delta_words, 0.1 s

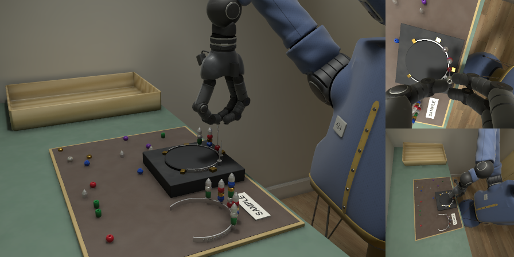R 70 350 917, 0 100 0, 81 0 58, 1, tips 0 -14 158, 15 13 160, -15 7 159. Base. Camera 1262, 0 37 93, 100 0 0

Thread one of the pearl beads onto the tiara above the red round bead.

R left 1 down 7 close 1t500503498i500495498m500500500 B500500500
